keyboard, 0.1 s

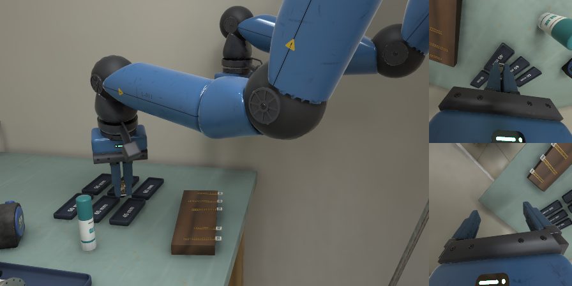R 48 260 908, 0 100 0, -73 0 -68, 94. L -178 332 728, -5 98 20, -97 0 -25, 9. Camera 401, 0 32 95, 100 0 0

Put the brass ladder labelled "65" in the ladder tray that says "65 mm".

L> a9 f2 w2 e4 x3
